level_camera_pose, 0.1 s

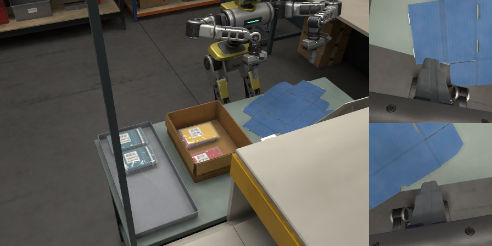R 357 1036 1535, 10 97 -20, -90 1 -43, 0. L 687 1039 1689, 10 97 -21, -90 0 -44, 0. Base. Camera 1200, 0 66 75, 100 0 0
R589759634510597480410501457000 L672760672510597479410500456000 B500500500

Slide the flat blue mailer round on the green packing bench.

R594764623515596475412501452000 L677768663516596476415501447000
